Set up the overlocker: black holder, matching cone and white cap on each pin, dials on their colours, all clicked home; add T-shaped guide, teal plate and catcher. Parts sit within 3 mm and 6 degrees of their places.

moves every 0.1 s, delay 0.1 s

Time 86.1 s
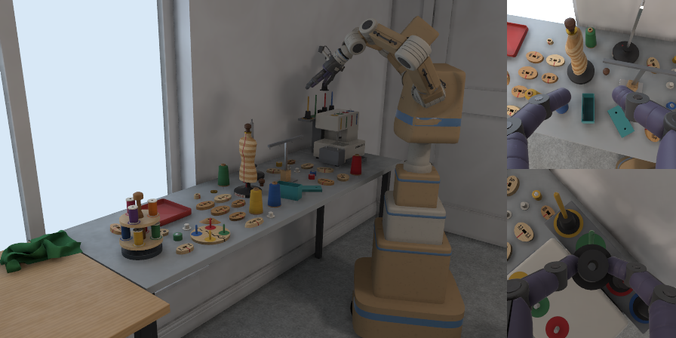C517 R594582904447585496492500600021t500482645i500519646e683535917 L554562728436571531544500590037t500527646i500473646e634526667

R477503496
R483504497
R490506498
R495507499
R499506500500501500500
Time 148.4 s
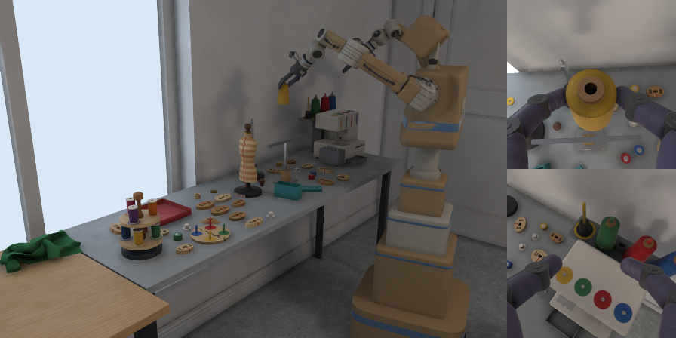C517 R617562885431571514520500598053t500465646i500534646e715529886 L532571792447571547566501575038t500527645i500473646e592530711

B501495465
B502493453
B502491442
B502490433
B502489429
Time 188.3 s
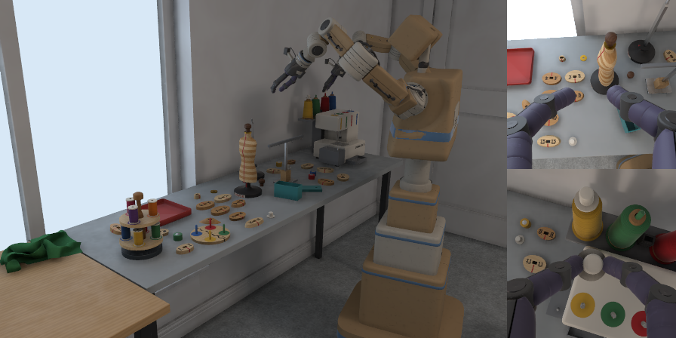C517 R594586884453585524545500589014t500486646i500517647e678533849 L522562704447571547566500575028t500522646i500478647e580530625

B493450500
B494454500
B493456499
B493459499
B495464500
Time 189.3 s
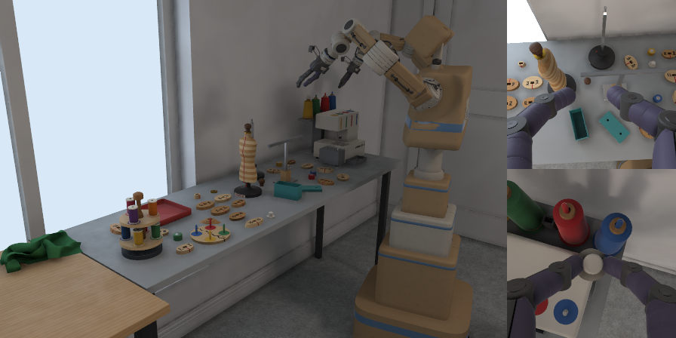C517 R620586920453585524545500589014t500486646i500517647e705533886 L548562741447571547567500575028t500522646i500478647e605530662

B498485500
B499489500
B499493500
hold
hold
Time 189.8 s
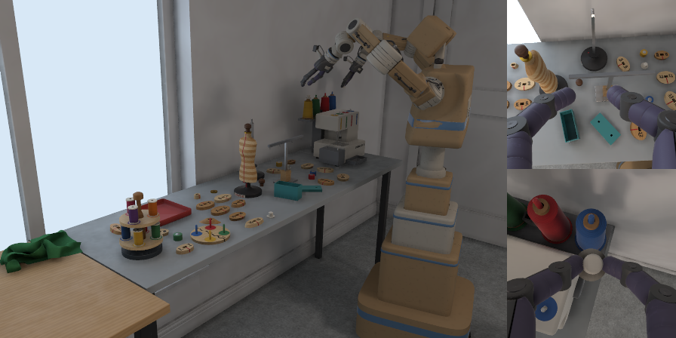C517 R625586927453585524545500589014t500486646i500517647e709533892 L553562748447571547567500575028t500522646i500478647e610530668

hold
hold
hold
R487500506502500499500
R473502512503500499500
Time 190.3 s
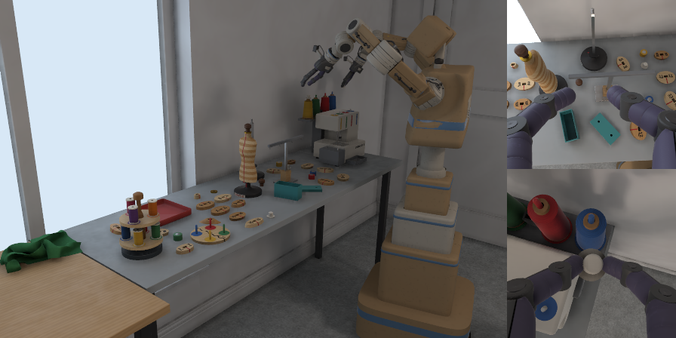C517 R625586926453585524545500589014t500486646i500517647e709533892 L553562747447571547567500575028t500522646i500478647e610530669

R471504511503499499500
R477505509503499499500
R486507506
R493508503
R498507502501500500500
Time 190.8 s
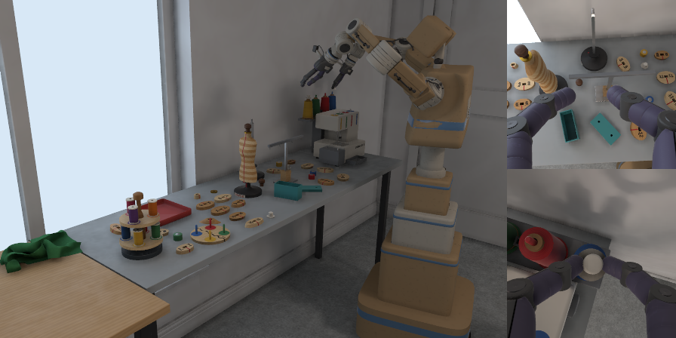C517 R612589932455585527544495589014t500486646i500517647e692534886 L552562747447571547567500575028t500522646i500478647e610530668

R501506500
R501507499
R502507499
R502504499
hold
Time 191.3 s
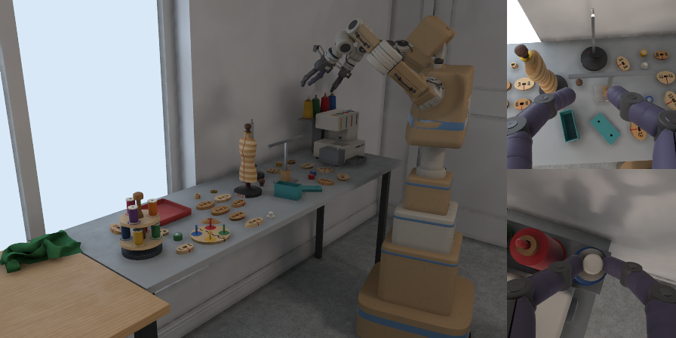C517 R611594933455585528544495589014t500486646i500517647e692537887 L553562747447571547567500575028t500522646i500478647e610530668

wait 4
R502498500
hold
hold
hold
R502502499t500520489i500468482
R502505499t500524487i500463478
R502508500
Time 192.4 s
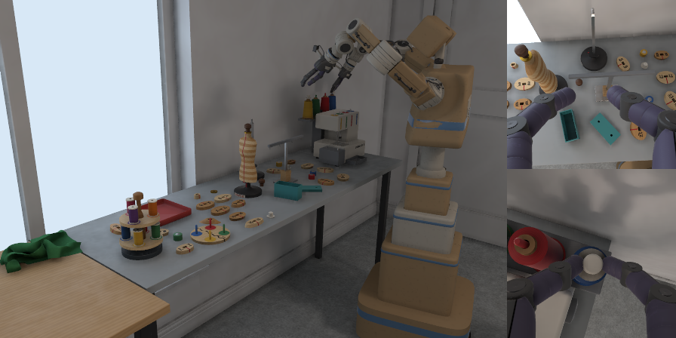C517 R611595933455585528544495589014t500486645i500517647e692537888 L553562747447571547567500575028t500522646i500478647e610530668

R502512500i500462477
R502516500t500524487
R501519501
hold
R502518502
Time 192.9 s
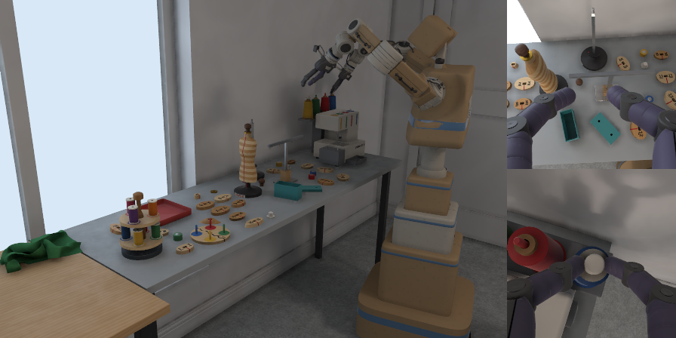C517 R611596932453584529545494589014t500487644i500518647e693538889 L553562747447571547567500575028t500522646i500478647e610530669

hold
hold
R503509502
R504500502
R503497501
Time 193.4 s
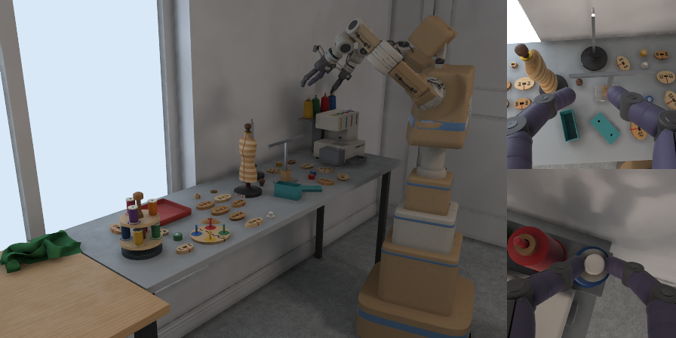C517 R611596932454584528544494589014t500487644i500518647e692538889 L553562747447571547567500575028t500522646i500478647e610530669

R503496501
hold
R503496500
hold
hold
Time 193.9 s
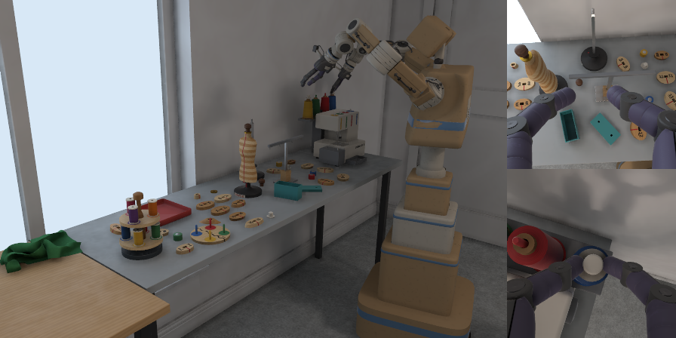C517 R611596933455585527544495590014t500486645i500517647e692537888 L552562747447571547567500575028t500522646i500478647e610530668

Rt500521489i500465480 L498509493500498500500t500504500i500497500
Rt500510495i500479490 L494521486500495500500
Rt500496500i500498498 L491531479500493500500
Rt500492501i500505499 L489537475500491500500
Rt500491501i500507500 L487541474500489500500
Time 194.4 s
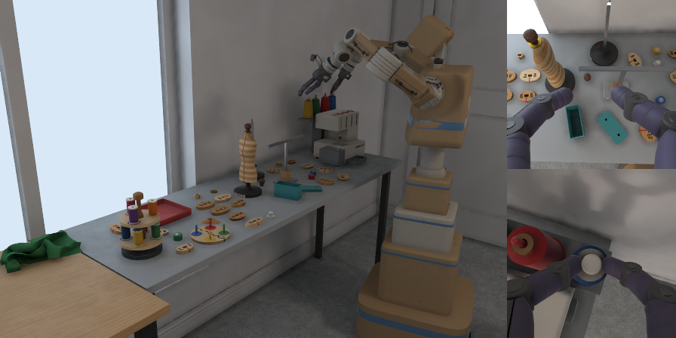C517 R611595933455585527544495589016t500483645i500516646e692537888 L549573740444571543560500580035t500526646i500475647e609536664

L486543473500488500500
Rt500498501i500503501 L486542474500488500500
R501498499 L486542474500487500500
R502489499t500501500 L486542474500486501500e499515495
R503478498500500501500 L487542473500486501500
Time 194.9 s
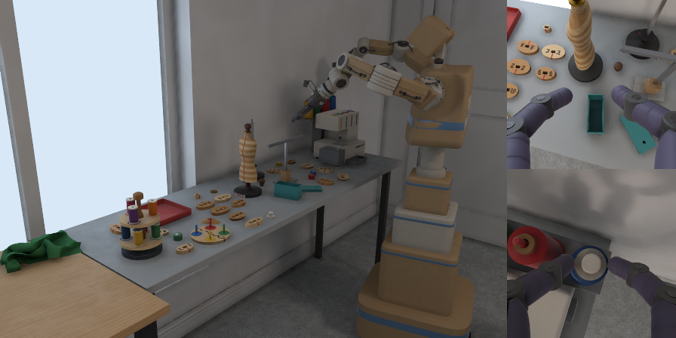C517 R611594933455585527544495589029t500477646i500522647e692537888 L540597726436571528540500592035t500526646i500475647e608549658

R505470492500498502500 L487541473500486500500
R507466483501496503500 L487541474500486500500
R511467475501495505500 L486541474500486501500
R514471469501494506500 L486541474500486501500
R515473464500493506500 L486542474500486500500
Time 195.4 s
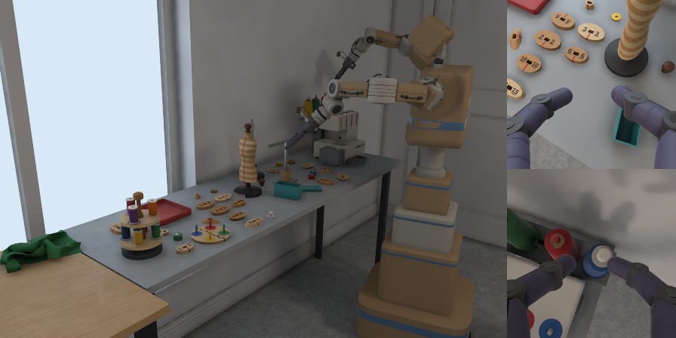C517 R614578924448581526539496592028t500477646i500522647e700530887 L532621710430571510514500599035t500526646i500475647e607557657

R515477463500492506500 L486541475500486500500
R515478461500492506500 L486542474500486501500
R515479461500493506500 L486541474500487501500
R515481462499493505500 L486540475500488501500
R514483463499493505500 L485542475500488500500
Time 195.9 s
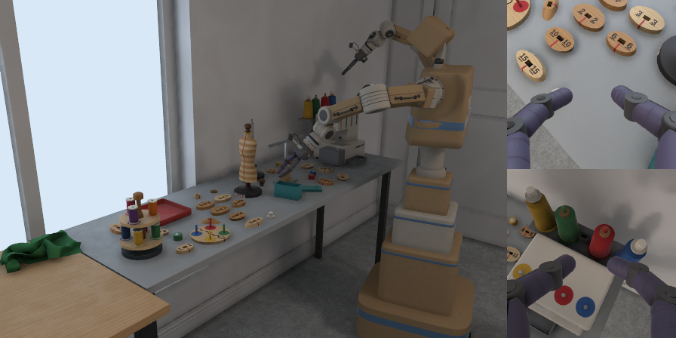C517 R621565903435574519527498596028t500477646i500522647e717528891 L523645695430571491488500599035t500526646i500475647e603565661

R512489469499495503500 L485542475500489500500
R509494478499497502500 L486538477500491501500e491527519
R505497488 L489532480500492501500e495527515
R503499496 L492524486501495500500e496520514
L496513493501497500500
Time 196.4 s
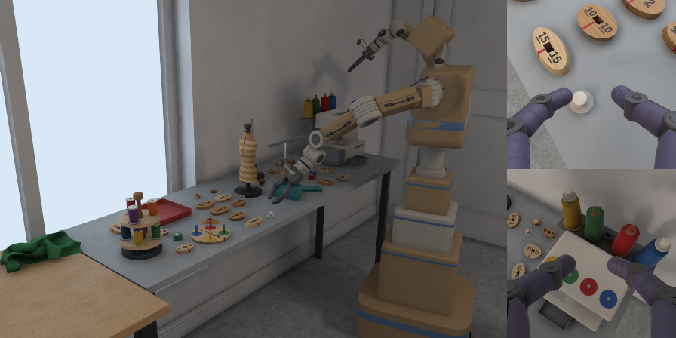C517 R626561891431571515521500598028t500477646i500522647e724528891 L516666682433571478470500595035t500526646i500475647e598577671

hold
hold
hold
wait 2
L501497502
hold
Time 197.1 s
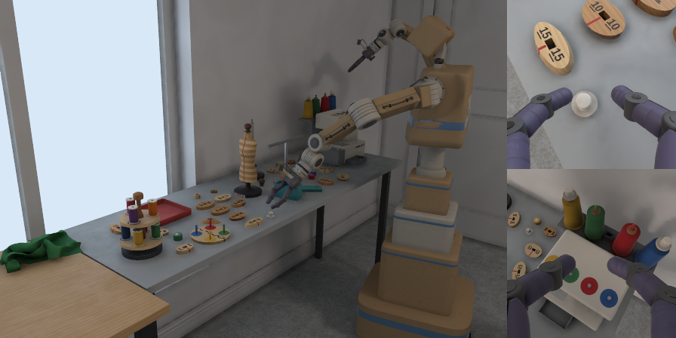C517 R626562891431571514521500598028t500477646i500522647e724528892 L515669681433571478468500595035t500526646i500475647e597580673

hold
hold
L504508496
L506517492
L502519493
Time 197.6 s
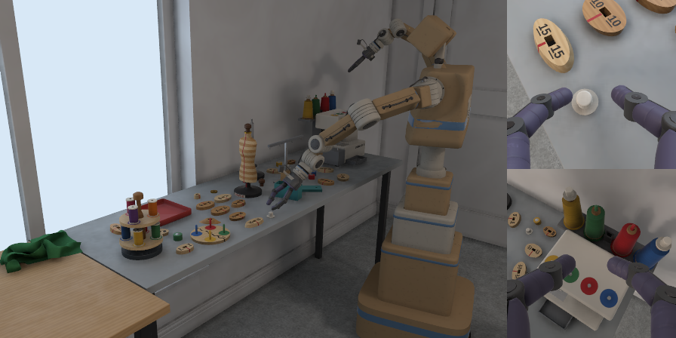C517 R626562891431571514521500598028t500477646i500522647e724528892 L516671680433571478468500595035t500526646i500475647e597580673

L498516496
L499509498
hold
hold
hold
Lt500494500i500506500
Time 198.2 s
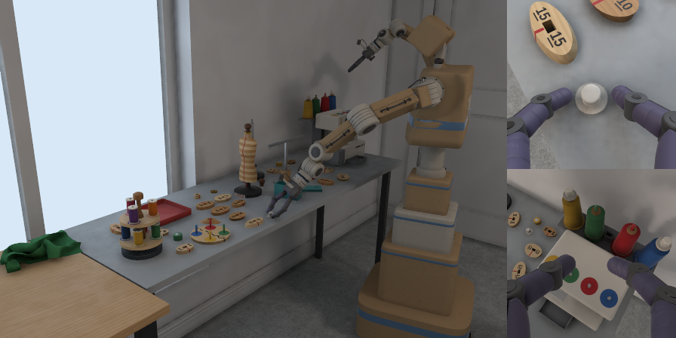C517 R626561891431571514521500598028t500477646i500522647e724528892 L515677678433571478468500595035t500526646i500475647e597585676

hold
Lt500494500i500506500
Lt500494500i500506500
L501498500t500494500i500506500
Lt500494500i500506500
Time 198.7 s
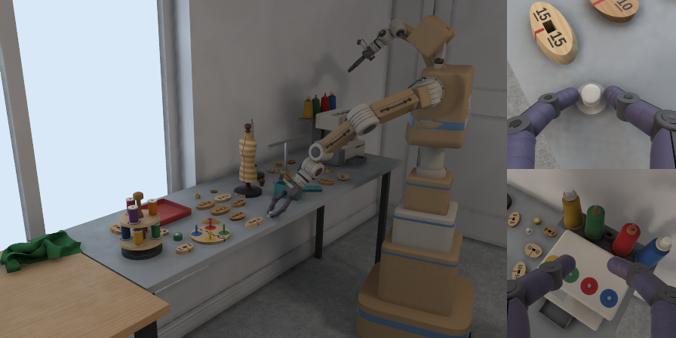C517 R626562891431571514521500598028t500477646i500522647e724528892 L515677678433571478468500595019t500518646i500482647e597585676

Lt500494500i500506500
Lt500496498i500507497
Lt500491495i500515493
Lt500486493i500523489
L501497500t500489495i500516493
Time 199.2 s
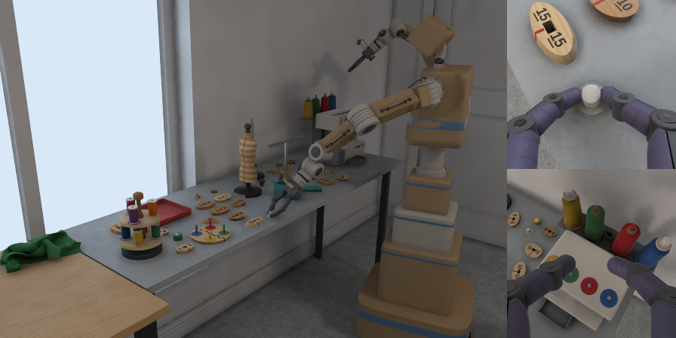C517 R626562891431571514521500598028t500477646i500522647e724528892 L515677678433571478468500595013t500515646i500486646e597585676

L501487502500501500500t500494498i500509497
L502476506500502500500
L504468518500504500500
L506464530500507500500t500493497i500511495
L507462537500508500500t500491496i500513494
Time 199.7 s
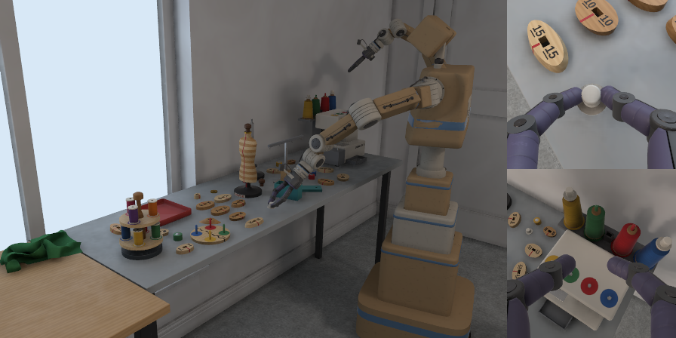C517 R626561891431571514521500598028t500477646i500522647e724528892 L516667684432571481473500596013t500515646i500486647e597580672

L508462539500509500500t500489495i500515493
L508464539500510500500t500488495i500517493
L508463541500510500500t500487495i500519492
L507464540500510500500t500486494i500521490
L507464541500511500500
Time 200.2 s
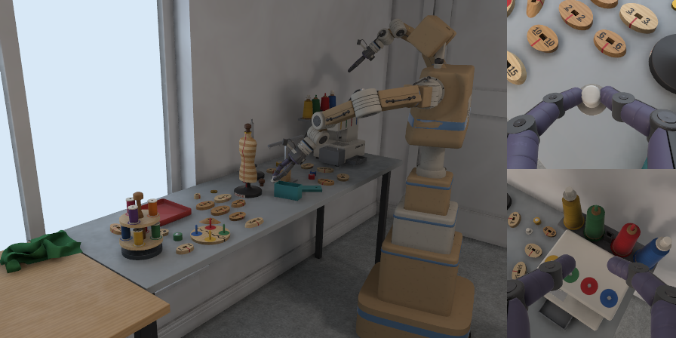C517 R626562891431571514521500598028t500477646i500522647e724528892 L519649704430571492489500599012t500514645i500486646e597570670

L508466540500511500500t500486494
L508465541500512500500t500488495i500518492e495482513
L508465540500512500500t500493497i500511496
L508465540500511500500t500494498i500509497
L508465541500511500500
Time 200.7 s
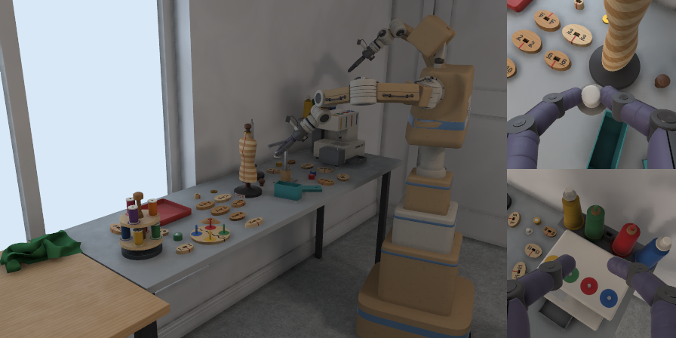C517 R626562891431571514521500598028t500477646i500522647e724528892 L524628729430570509513500599013t500515646i500486646e595561674

L507466540500512500500
L507465541500512500500
L508466540500511500500
L508465541500511500500
L508465541500511500500
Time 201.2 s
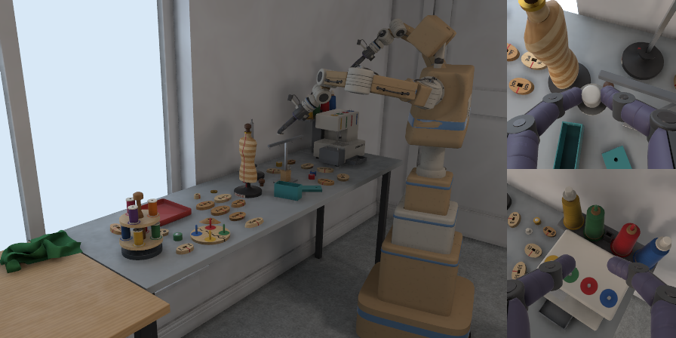C517 R626562891431571514521500598028t500477646i500522647e724528892 L527610752433570524534500594013t500515646i500486646e593552684

L508466540500510499500
L508466542500510500500
L508467541500509500500e503481531
L507469539501508500500
R501498499 L506475532501507500500
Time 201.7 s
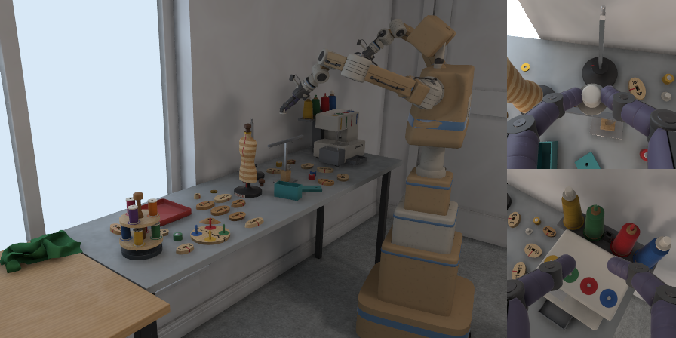C517 R626562892431571514521500598028t500477646i500522647e724528892 L531592776439571536551500586013t500515646i500486646e593542699

L506482525500505501500
L504491512
L501496503
L500499499501500500500
hold
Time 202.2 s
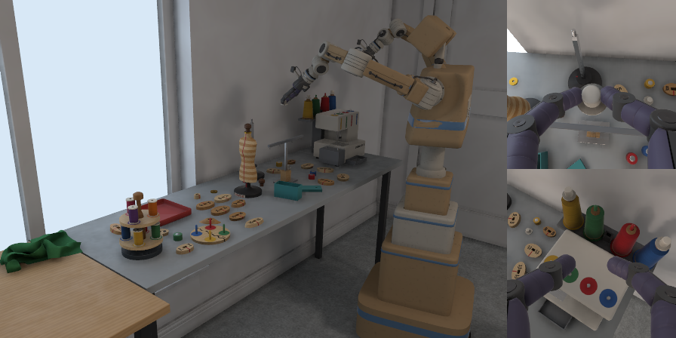C517 R626562892431571514521500598028t500477646i500522647e724528892 L533586785441571539556501583013t500515646i500486646e595538708

L501499498 B500500499
B498499491
B496498477
B493496461
B490495448
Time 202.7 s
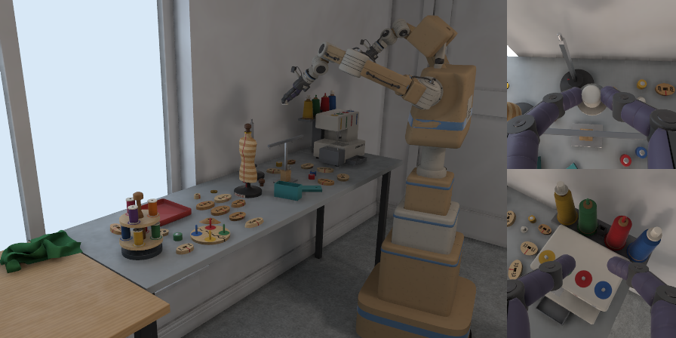C517 R633561895432571518525500597028t500477646i500522647e729528891 L535587793443571543560500580013t500515646i500486646e594538711

B488495438
B487494434
B487494432
B488495436
B490495444
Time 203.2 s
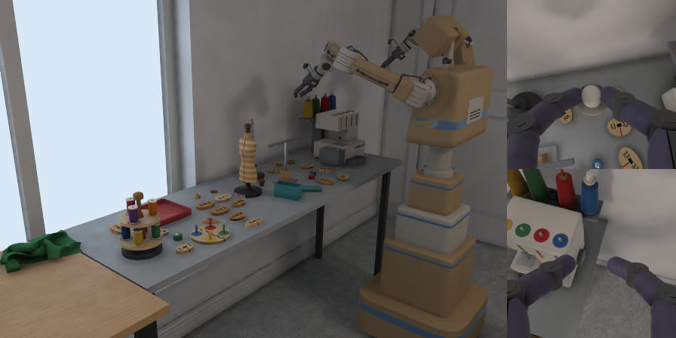C517 R674562906438571533548500588028t500477646i500522647e765528880 L554586831455571555577500563013t500515646i500486646e591538736

B492496458
B495498473
B498499488
B502499489
B507499477
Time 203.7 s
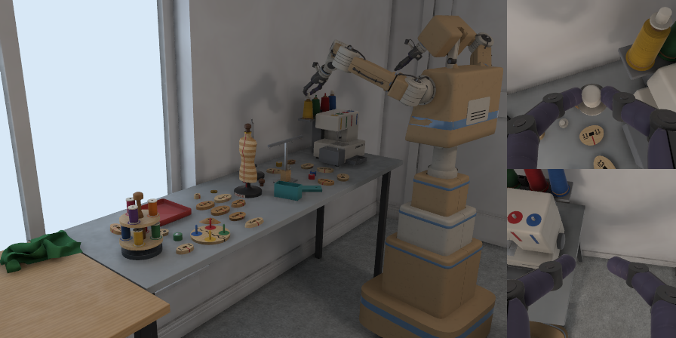C517 R694561908442571540557500582028t500477646i500522647e784528869 L566586847461571559584500554013t500515646i500486646e592538751

B511499462
B515499449
B517498440
B519497433
B519498434
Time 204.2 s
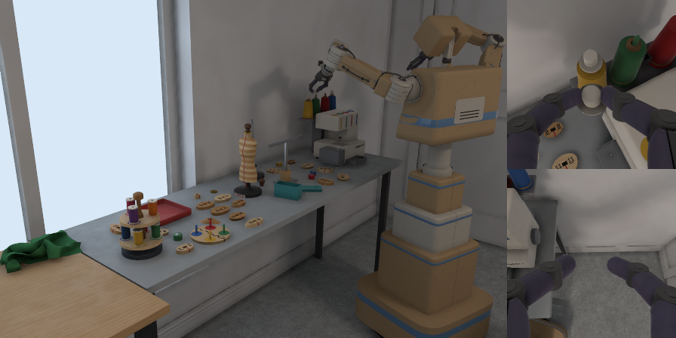C517 R717562915451571550572500570028t500477646i500522647e796528862 L580587878473571566593500538013t500515646i500486646e589538775

B517498439
B515498446
B512498458
B507499474
hold
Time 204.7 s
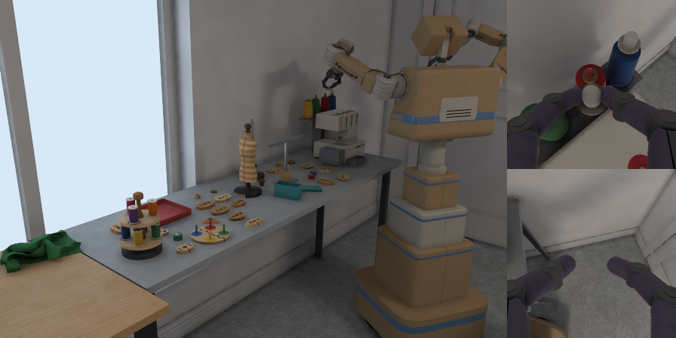C517 R742562918461571559584500555028t500477646i500522647e812528848 L601586908486571569598500519013t500515646i500486646e590538809

hold
hold
hold
hold
hold
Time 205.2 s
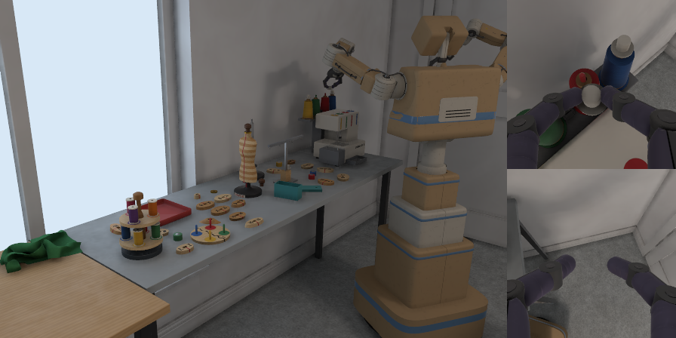C517 R744561917462571559584500554028t500477646i500522647e813528847 L603586910487570570598500518013t500515646i500486646e590538811

hold
L499499499
L493500507
L488502515500499500500
L490504516500499499500
L493505513
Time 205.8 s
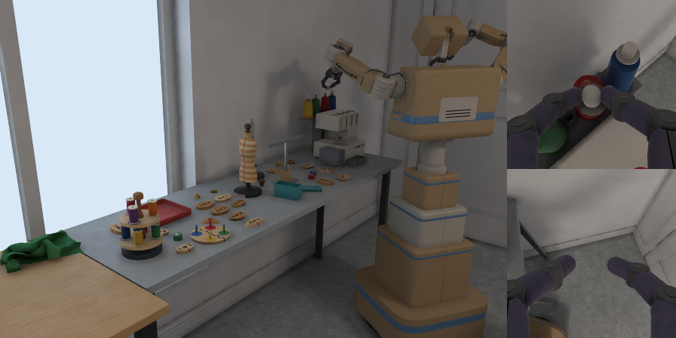C517 R744561918462571559584500554028t500477646i500522647e813528847 L600587914487571570598500518013t500515646i500486646e592539813

L496506507501499500500t500493497i500509497
L498507503
L499506501
L500506499
L500507498
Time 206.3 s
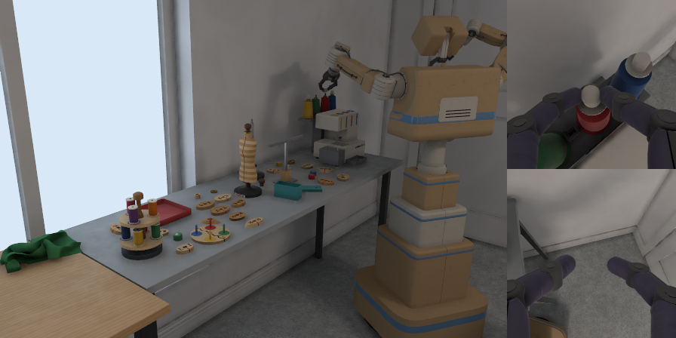C517 R744561918462571559584500554028t500477646i500522647e813528847 L598591919486571570598500520013t500515646i500485647e594542817

L500507498
L500504498
hold
hold
hold
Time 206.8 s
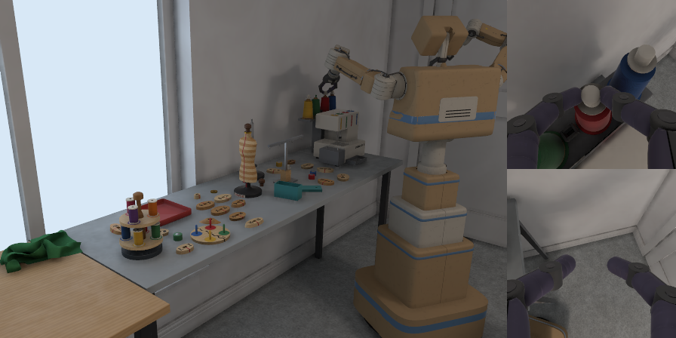C517 R744562918462571559584500554028t500477646i500522647e813528847 L598594918486570570598500520013t500515645i500485647e594543817

hold
L499499498
L499499497
L499499497
hold
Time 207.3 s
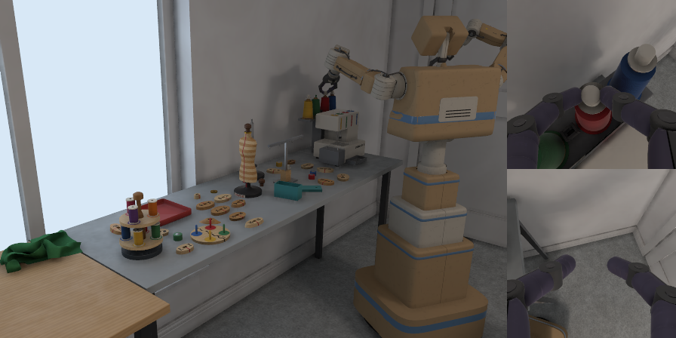C517 R744562918462571559584500554028t500477646i500522647e813528847 L598594918486570570598499520013t500515646i500485647e593544816

hold
L499490498
L500481496
L502480487i500510496
L504484479
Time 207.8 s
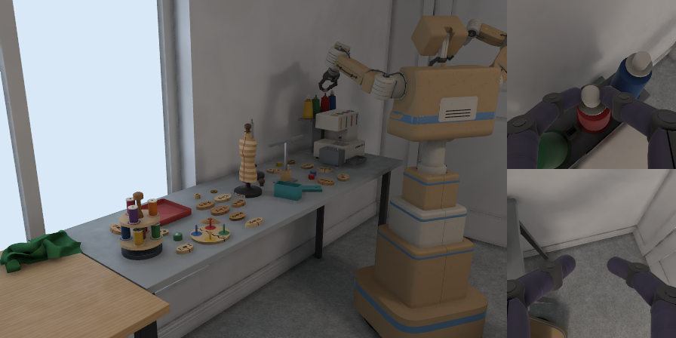C517 R744562918462571559584500554028t500477646i500522647e813528847 L598589917486570570598499520013t500515645i500485647e594542816

L504491476
L504496478t500492497i500512495
L502499486t500491496i500514494
Lt500492497i500512495
Lt500494498i500509497
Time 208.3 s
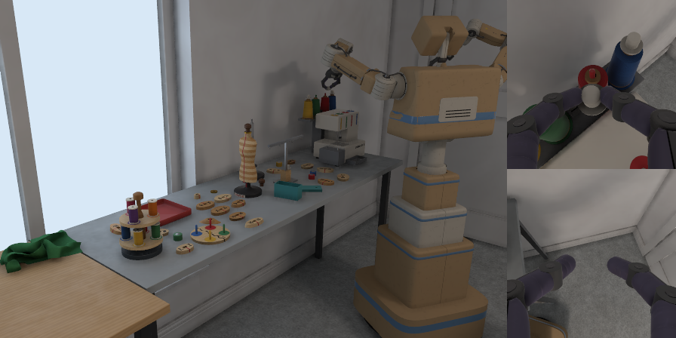C517 R744561918462571559584500554028t500477646i500522647e813528847 L600586908486570570598500520013t500515645i500486646e588539810

hold
L500498500
L498500509499500501500
L496502519499500502500
L496504520500500502500
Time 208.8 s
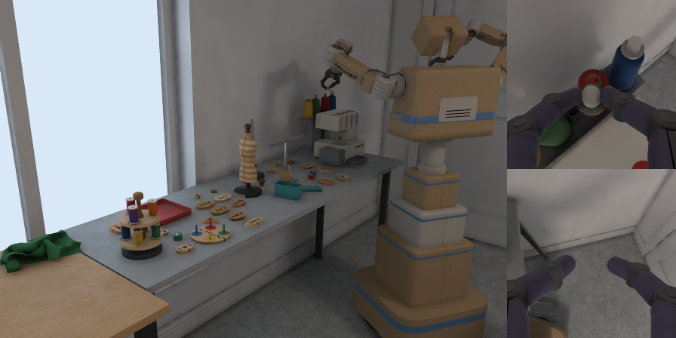C517 R744561917462571559584500554028t500477646i500522647e813528847 L599587911486571569598501520013t500515646i500485647e590538811

L497506516500500502500t500493498i500511496
L497507510500500502500t500494498i500510496
L498508505
L499507501
L500506499
